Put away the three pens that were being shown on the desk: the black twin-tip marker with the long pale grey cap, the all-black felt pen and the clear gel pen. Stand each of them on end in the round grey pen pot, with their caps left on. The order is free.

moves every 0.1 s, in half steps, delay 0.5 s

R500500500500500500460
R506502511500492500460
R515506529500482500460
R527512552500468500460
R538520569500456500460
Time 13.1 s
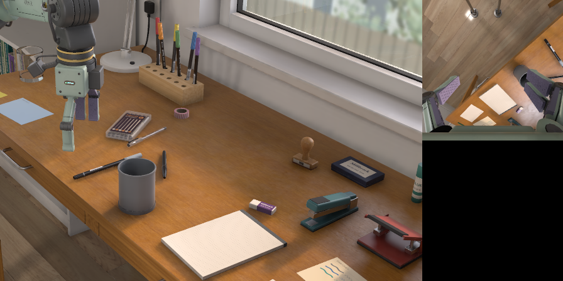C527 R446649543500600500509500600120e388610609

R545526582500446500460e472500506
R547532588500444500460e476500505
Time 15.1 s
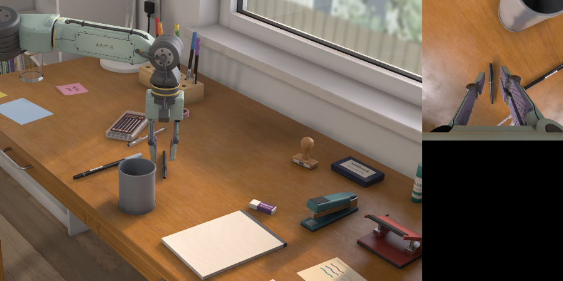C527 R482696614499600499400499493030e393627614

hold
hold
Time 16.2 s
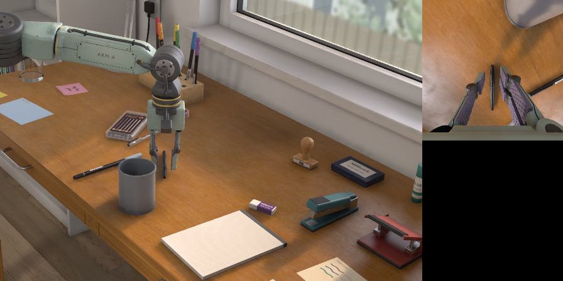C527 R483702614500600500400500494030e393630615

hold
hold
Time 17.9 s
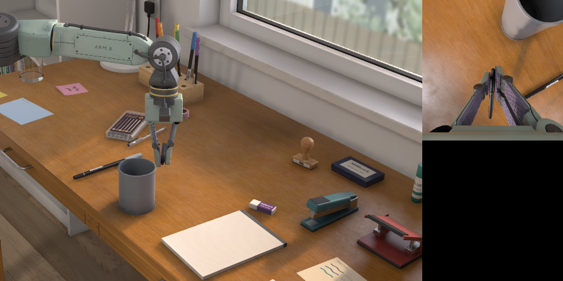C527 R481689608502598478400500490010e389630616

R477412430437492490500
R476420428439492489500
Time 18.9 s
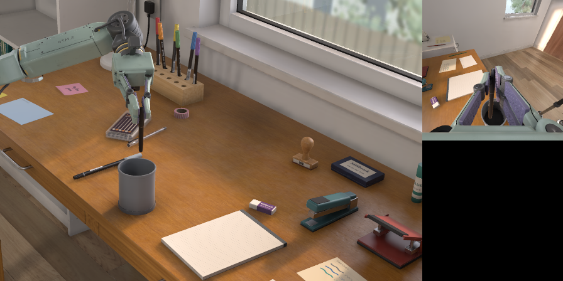C527 R471651575524532408403500475010e373663618

hold
R508514494501500502500
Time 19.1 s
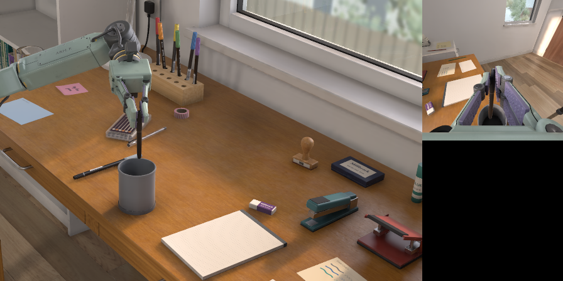C527 R471653575524530408403500475010e373666618

R514532492504498505500
R513550498505498506500
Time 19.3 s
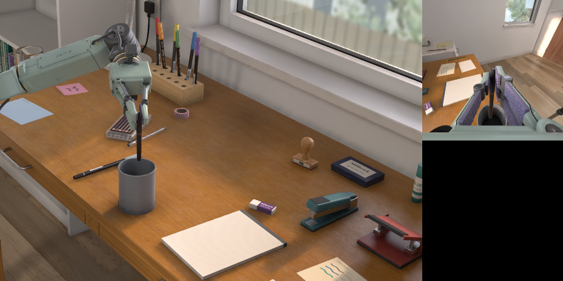C527 R471653575524531408403500475010e373666618

R506566505506498508500
R500576513505498506500e492520496
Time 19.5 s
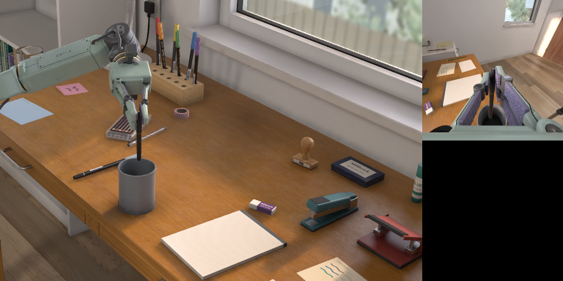C527 R471653575524531408403500475010e373666618

R497582520
R496568518
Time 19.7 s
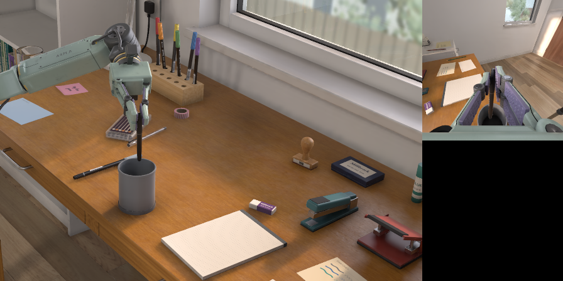C527 R472656574524532408403499474010e374667618

R498546511503500500500
R498528507
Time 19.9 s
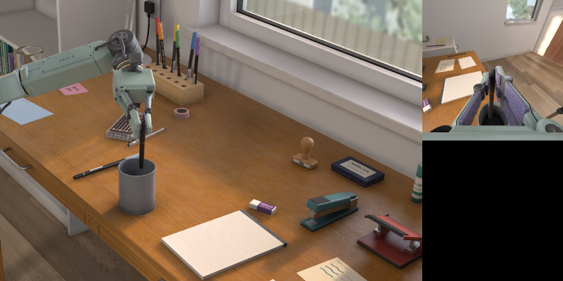C527 R473661574524534409404497474010e374669617

R498516504
R500508503
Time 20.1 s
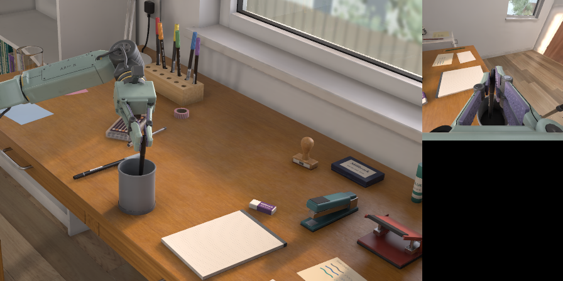C527 R473672577524536410404496473010e372672616

R501504502500500500516
R500500500
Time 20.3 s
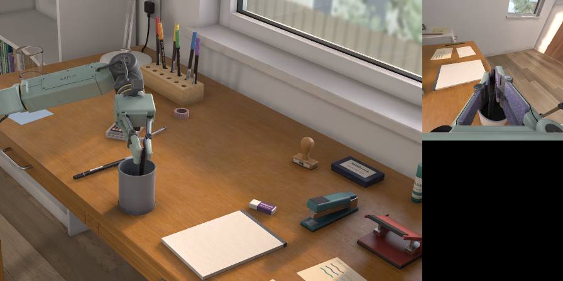C527 R473678578524536410404496473010e372675615

hold
hold
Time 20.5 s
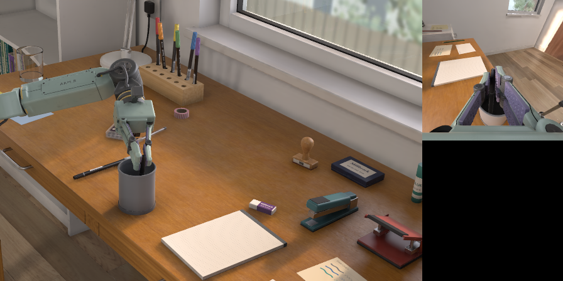C527 R472679579524537410404496473010e371676615

hold
hold
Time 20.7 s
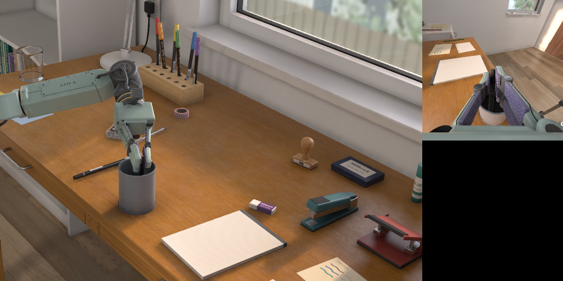C527 R472680579524537410404496473010e371676615

hold
hold
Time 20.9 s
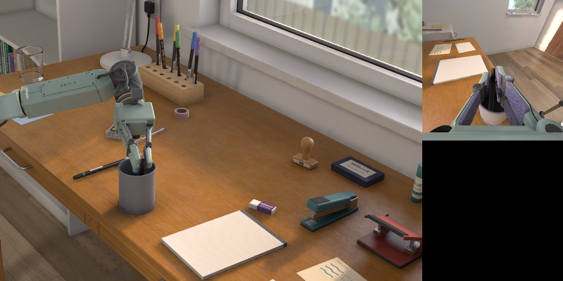C527 R472680579524537410404496473024e371676615

R495482506504504502500
R486468515512510503500
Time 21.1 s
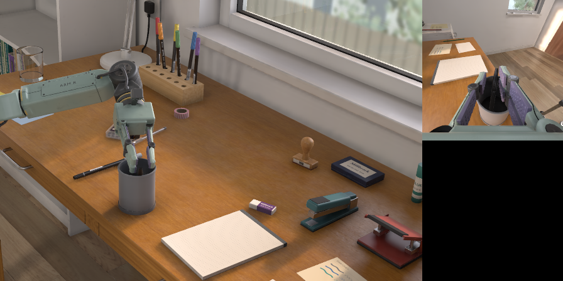C527 R472680579524537410404496473026e371676615

R475472529525520503500e518432517
R464486542536530505495e525418516
R458496564545538503500e528418511
R458506580546538501500e528424507
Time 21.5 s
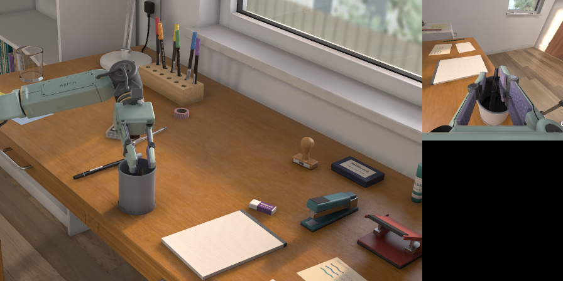C527 R472678579522538410404496474026e372675616

R461514595549538498500e516406505
R467522603549540495500e507390500
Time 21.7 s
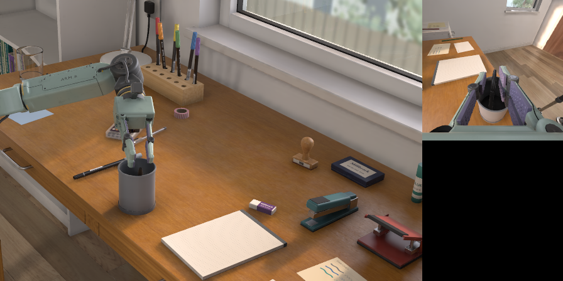C527 R470675581519543412403496478026e374668617

R473528613550540490500e504386495
R480532616548538486500e497404490
